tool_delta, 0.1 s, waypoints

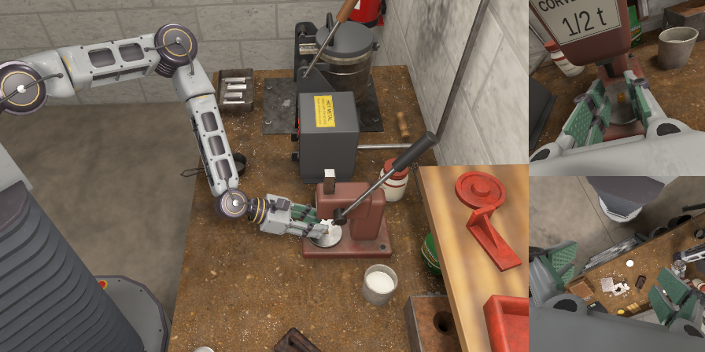R -488 351 344, 0 100 0, 72 0 69, 112. L 79 938 627, 91 41 0, 1 -2 -100, 32. Camera 1018, -5 76 65, 100 6 0

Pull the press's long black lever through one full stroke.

R501499499500500500500 L505501451499500500500
